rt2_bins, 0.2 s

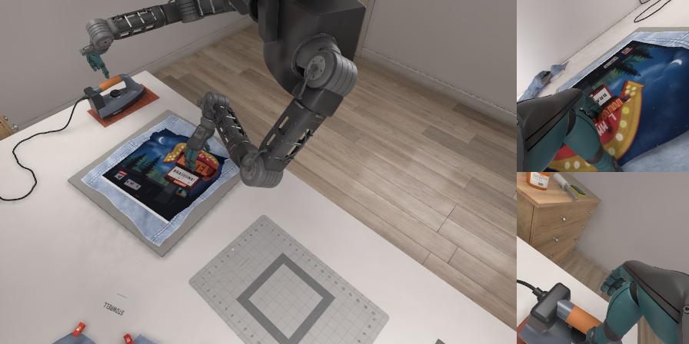R 627 -483 185, -2 0 -100, 45 -89 -1, 66, tips 15 7 124, 21 88 126, 4 88 125, -12 88 122. L 359 -39 27, 1 1 -100, -85 -53 -2, 94, tips 15 5 125, 22 -105 124, 4 -103 126, -13 -105 122. Base. Camera 466 851 986, -23 -59 -77, -93 36 1

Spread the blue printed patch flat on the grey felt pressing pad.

0 128 128 128 128 128 128 79 128 128 128 128 128 128 128 128 128 128 128 128 128 128 128 128 128 128 1 128 129 127 128 128 128 127 127 128 128 128 128 128 128 128
